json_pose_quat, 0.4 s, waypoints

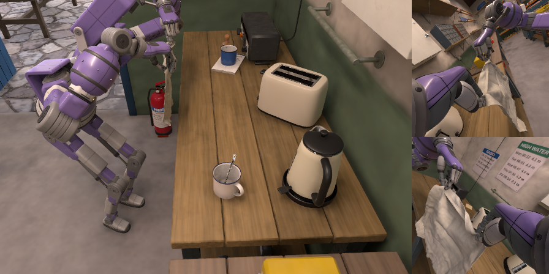R 465 -76 1177, 18 26 -95, 54 78 31, 0, tips 15 44 123, 21 55 125, 4 53 124, -12 50 122. L 388 132 1177, 16 -20 -97, -63 74 -26, 0, tips 16 -40 122, 17 -54 124, 7 -45 63, -10 -43 56. Camera 905 -933 1691, -25 71 -66, 95 32 -2
{"right": {"position": [0.465, -0.076, 1.177], "rotation": [0.047, 0.297, 0.942, 0.151], "gripper": 0.000, "thumb": [0.015, 0.044, 0.123], "index": [0.021, 0.055, 0.125], "middle": [0.004, 0.053, 0.124], "ring": [-0.012, 0.050, 0.122]}, "left": {"position": [0.388, 0.132, 1.177], "rotation": [0.043, -0.342, 0.931, -0.122], "gripper": 0.000, "thumb": [0.016, -0.040, 0.122], "index": [0.017, -0.054, 0.124], "middle": [0.007, -0.045, 0.063], "ring": [-0.010, -0.043, 0.056]}}

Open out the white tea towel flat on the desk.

{"right": {"thumb": [0.018, 0.060, 0.116], "index": [0.020, 0.043, 0.120], "middle": [0.004, 0.050, 0.122]}, "left": {"position": [0.388, 0.133, 1.177], "thumb": [0.018, -0.055, 0.116], "index": [0.019, -0.039, 0.117]}}
